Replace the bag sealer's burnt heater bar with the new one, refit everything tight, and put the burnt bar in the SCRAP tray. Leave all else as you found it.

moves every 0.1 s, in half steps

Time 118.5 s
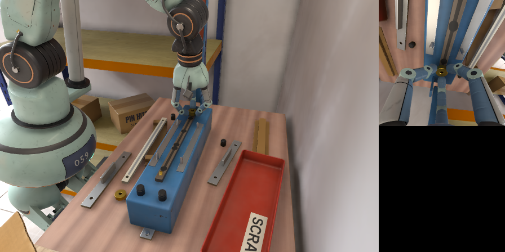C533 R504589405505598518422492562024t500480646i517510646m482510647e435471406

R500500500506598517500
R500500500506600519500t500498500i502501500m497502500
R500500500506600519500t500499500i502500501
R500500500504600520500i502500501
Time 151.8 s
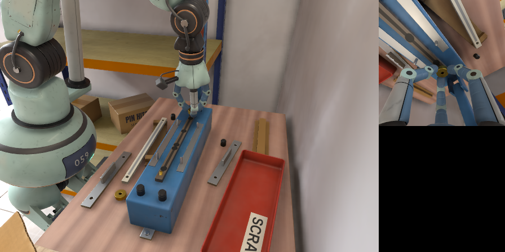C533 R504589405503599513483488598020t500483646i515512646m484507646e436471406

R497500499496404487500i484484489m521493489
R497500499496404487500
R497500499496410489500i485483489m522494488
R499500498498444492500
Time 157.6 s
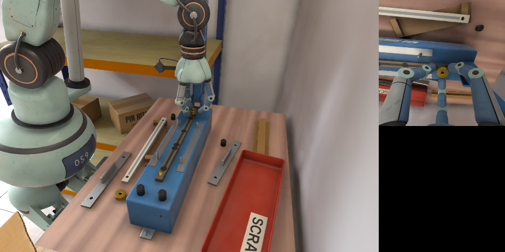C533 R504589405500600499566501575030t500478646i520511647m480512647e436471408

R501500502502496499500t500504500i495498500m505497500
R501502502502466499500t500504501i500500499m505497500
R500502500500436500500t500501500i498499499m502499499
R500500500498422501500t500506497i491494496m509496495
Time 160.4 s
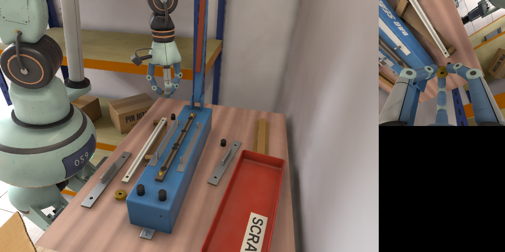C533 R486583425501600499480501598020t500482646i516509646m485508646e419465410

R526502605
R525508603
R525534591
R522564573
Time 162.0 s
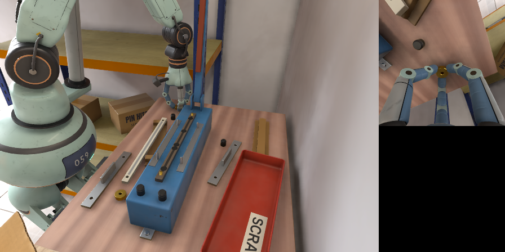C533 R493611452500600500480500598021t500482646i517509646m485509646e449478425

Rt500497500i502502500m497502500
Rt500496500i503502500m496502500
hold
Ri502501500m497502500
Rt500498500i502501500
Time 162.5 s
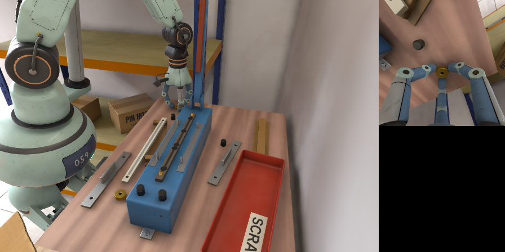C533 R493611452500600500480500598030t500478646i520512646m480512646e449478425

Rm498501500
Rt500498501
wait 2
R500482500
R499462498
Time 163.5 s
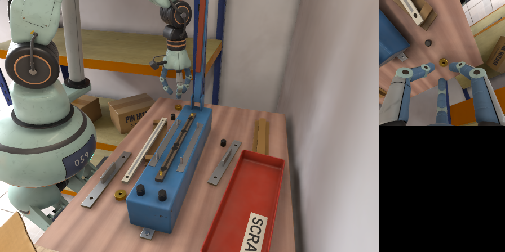C533 R492594449500600500480500598034t500475647i521512646m479513646e438471420

R493452471
R493468473
R494484483
R498496494
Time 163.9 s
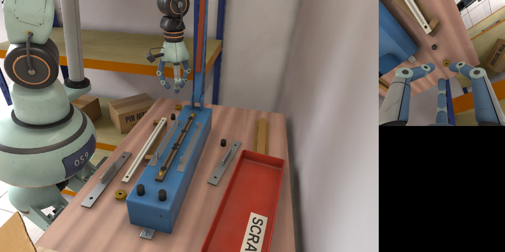C533 R491589444500600500480500598034t500475647i521512646m479513646e431468416

hold
hold
Rt500499500
Rt500492503i507504503m493504503
Rt500473505i523514505m477513505
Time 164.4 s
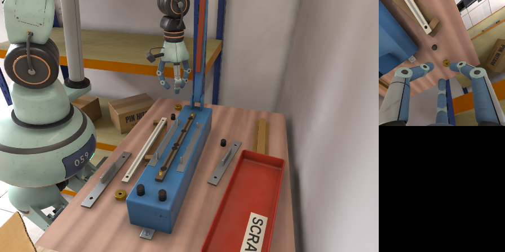C533 R491589444500600499480501598037t500473648i523513647m477513647e431468416

Rt500459503i539523503m461522503
Rt500455497i541523497m459523497
Rt500469495i528516495m472516495
hold
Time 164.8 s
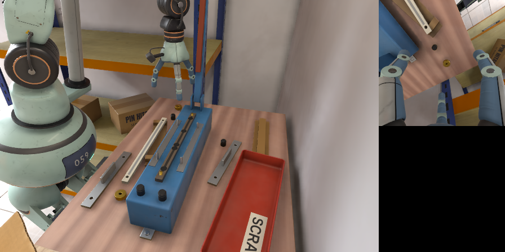C533 R491589444500600499480501598137t500423649i566538649m434538649e431468416

Rt500495498i505503498m495503498
hold
Rt500506500i498499499m503498499
Rt500518504i489494503m513493503
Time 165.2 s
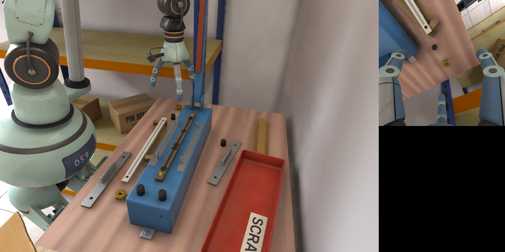C533 R491589444500600499480501598141t500422647i569540647m432539647e431468416

Rt500528506i475486506m526485506
Rt500526504i474485505m527485504
Rt500518501i480488502m521488501
Rt500511498i487492498m513492498
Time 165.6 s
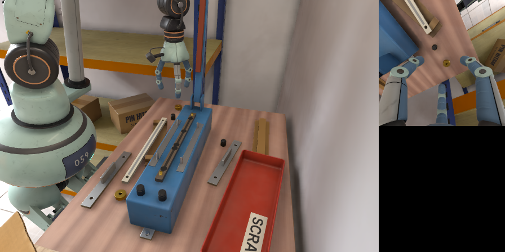C533 R491589444500600499480501598083t500451652i544525652m459524652e431468416

Rt500509497i491495497m510494496
Rt500512495i492495496m508495496
Ri492496496m506497497
hold
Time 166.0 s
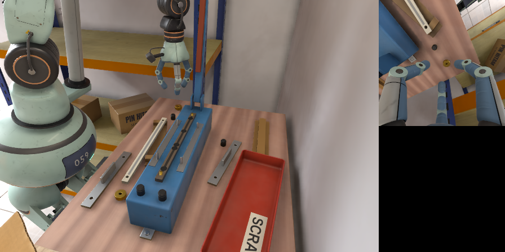C533 R491589444500600499480501598056t500464647i532518648m469517647e431468416

hold
R500476500t500498494i498498486m502499486
R499456496500504500500t500502489
R494460483500516500500t500503487i498499489m502499489
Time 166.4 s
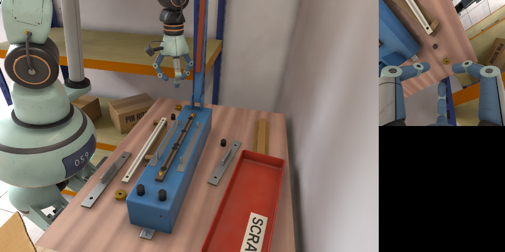C533 R491583444500600499483501598047t500467638i527515635m474515635e428467415

R491476467500530500500t500507491i500500496m500500496
R491488459500536500500t500505496i497498499m503498499
R491494454500536500500t500504500i496498498m504498498
R489498453500536500500t500505501i483491491m517490491
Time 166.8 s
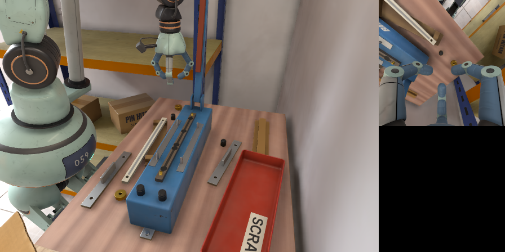C533 R489580436500600500506500600040t500473633i524514632m476514632e422466412

R489500453500536500500t500497501i499500500m501499500
R489500453500536500500t500499499
R491500453498536501500
R491498453498536501500
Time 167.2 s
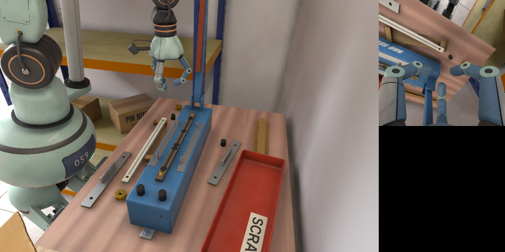C533 R486580424500600500536500593037t500473633i523513632m478513632e418465410

R493500452500536500500
R495500451500534500500
R499500452498536501500
R503500453498536501500
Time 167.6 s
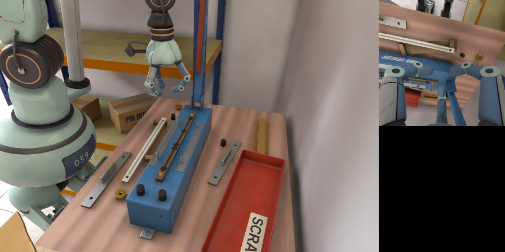C533 R485580415500600500557500582037t500473632i523514632m477513632e415464410

R505500452500536500500
R508500453500536500500
R512500454498536501500
R514500453498536501500
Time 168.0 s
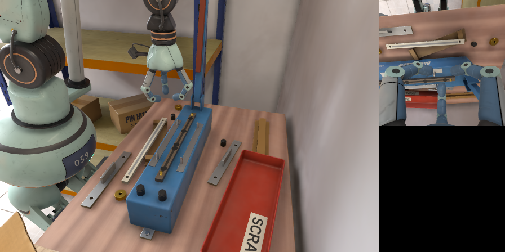C533 R487580404500600500577500564038t500473632i523514632m477513632e417465409

R517500455500534500500
R519500454500534500500
R519500454500536500500
R519500456498536501500
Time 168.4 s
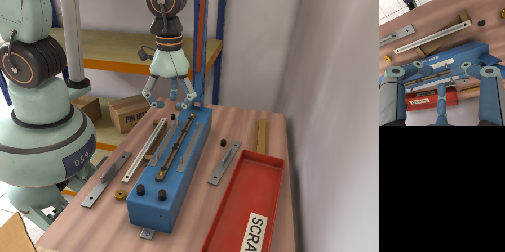C533 R491580393500600500593500538038t500473632i523514632m477513632e421466408

R517500456498536501500
R517500456499536498500
R519502454499536498500
R517508455498536501500
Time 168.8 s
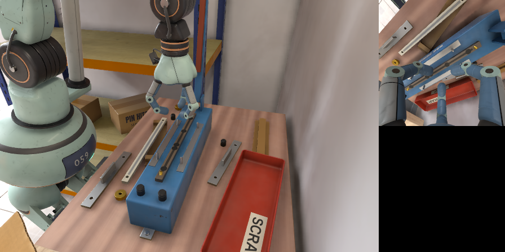C533 R494580383500600500599500511038t500473632i523514632m477513632e426467406

R518514458498536501500
R515522463500536500500
R513532468500536500500
R508540480499534498500
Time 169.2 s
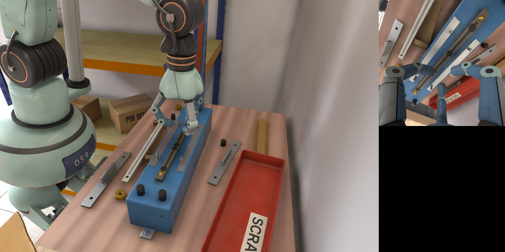C533 R497586376499600500599501484038t500473632i523514632m477513632e433470403

R505540490499532498500
R501524496500520500500
R499508498
hold
hold
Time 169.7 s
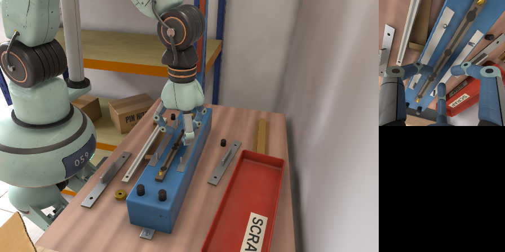C533 R498590375500600500596500472038t500473632i523514632m477513632e436472401

R500514500
R500528500
R500530500
R498522501
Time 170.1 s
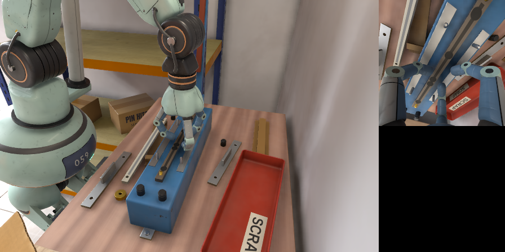C533 R498594375500600500596500472038t500473632i523514632m477513632e439473400

R498512501
hold
Rm499501501
R500502500498500501500
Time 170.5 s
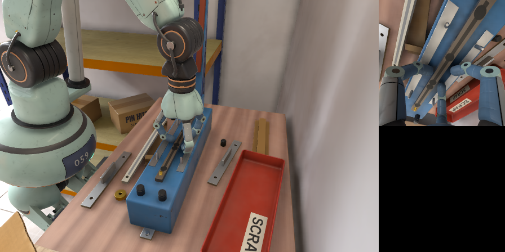C533 R497596375500600500596500472037t500473632i523514632m477513632e439473399

Ri501500501
hold
Rt500505500i497498501m503498501
hold
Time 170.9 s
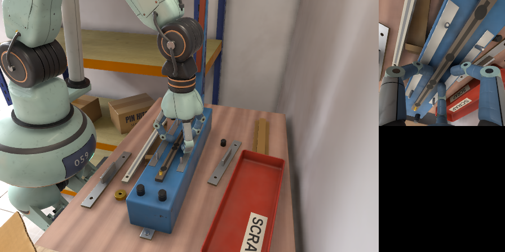C533 R497596375500600499596500472037t500473632i523513632m477513632e439473400

R501502502t500504500i496498500m504498500
Rt500503500i496498500m504498500
Rt500498500i496498500m504498500
Ri497498501m504498501
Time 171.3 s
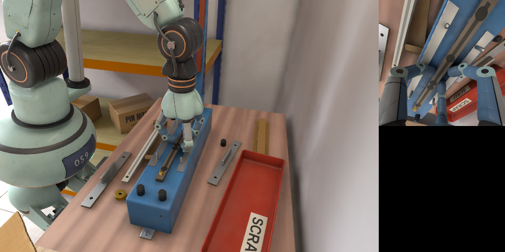C533 R497596375500600499596500472026t500478633i518510632m482510632e439473400

Ri496498500m504498500
Ri496498500m504498500
Ri496497500m504497500
Ri496497500m504497500
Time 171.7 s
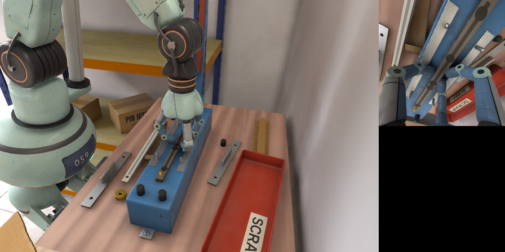C533 R498597375500600499596500472021t500476633i513508632m487508633e439473400

Ri496497500m504497500
Ri496498500m505498500
Ri496498500m500500499
Rt500503499i499500499m501499499
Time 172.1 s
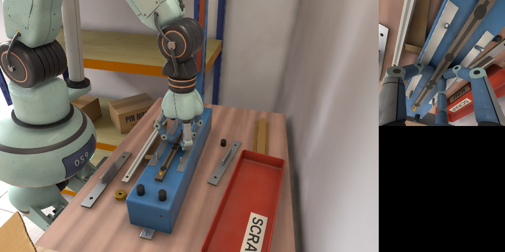C533 R498596375500600499596500472015t500475633i509505633m491506633e439473400

Rt500506498i498498497m503498497
Rt500507497i496497496m505496496
Rt500505498
Rt500506498i496496497m504496497
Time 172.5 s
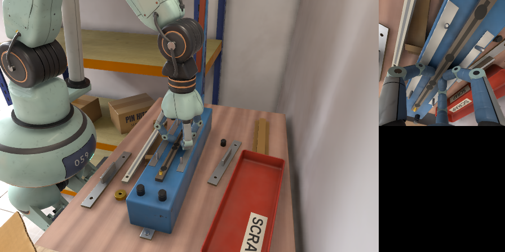C533 R497597375500600499596500472012t500477632i508506631m492506631e439473400

Ri497496498
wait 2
R500492500
R500484500
R500480500
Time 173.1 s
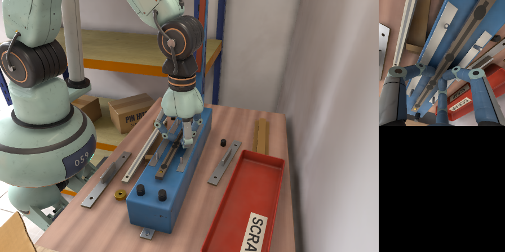C533 R498595375500600499596500472011t500478633i507506632m493506632e438473400

R500476500m503495498
R500466500
R500460500
R500472500
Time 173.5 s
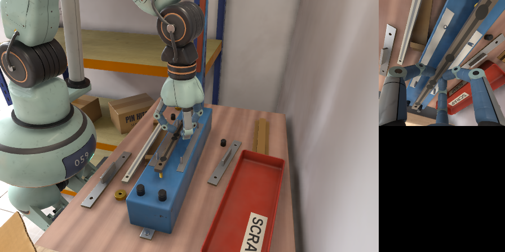C533 R498588375500600499596500472011t500478633i507506632m493506632e435471402

hold
hold
hold
R518494484500502500500
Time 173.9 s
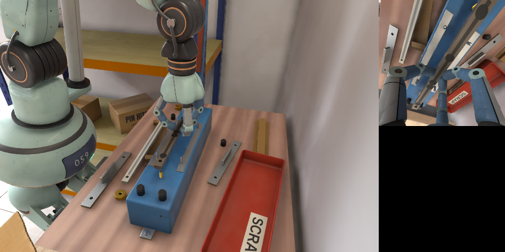C533 R498587375500600499596500472011t500478633i507506632m493506632e434470402

R541490465500504500500
R559500449500506500500t500506497i498495498m501495498
R571512439500508500500
R574524436500508500500
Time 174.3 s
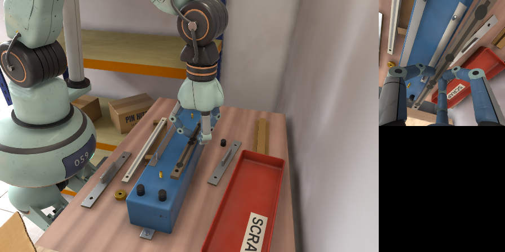C533 R509587365499600500595500468011t500478633i507506632m493506632e444476396

R573532434499508498500
R571538435499508498500i497497496m504496496
R571540435499508498500
R569538440499508498500
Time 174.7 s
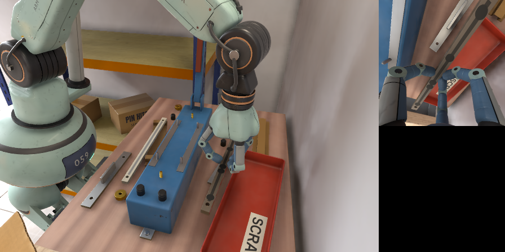C533 R525595350499600500593501462011t500478633i507506632m493506632e458489387

R564534443499506498500
R550526454499504498500
R538518467499504498500
R522510482
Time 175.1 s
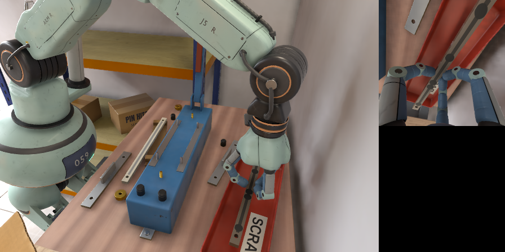C533 R536601340499600500591501459011t500478633i507506631m493506632e467502380

hold
hold
hold
hold
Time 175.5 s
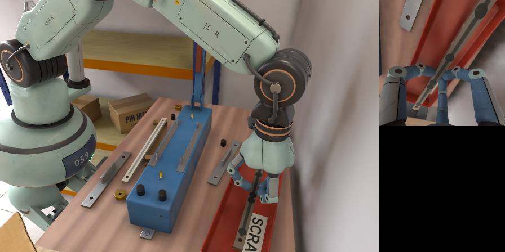C533 R537601339500600500591500459011t500478633i507506631m493506632e467503379

R503516501
R503536501
R503548501
R500550500500502500500
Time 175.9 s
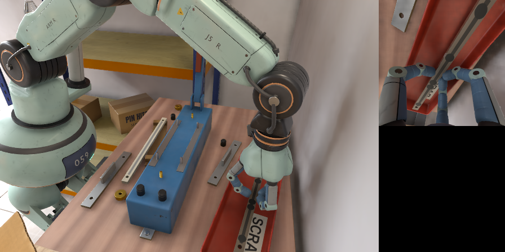C533 R537608339500600500591500459011t500478633i507506631m493506632e469506378

R500538500
R500524500
R500510500i498496498m503495497
hold
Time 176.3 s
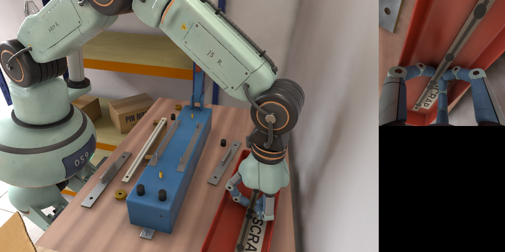C533 R537614339500600500591500458011t500478633i507506631m493506632e471509378

hold
hold
Rt500503499i499498499m501498499
Rt500500499i499500500m501500500
Rt500498500i502501500m498501500
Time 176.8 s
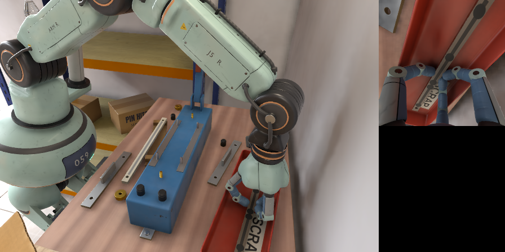C533 R537614339500600500591500458012t500477633i507506632m493506632e471509378

Rt500496500i504502500m496502500
Rt500492501i513506500m487507500
Rt500495499m487506500
Rt500501499m491503500
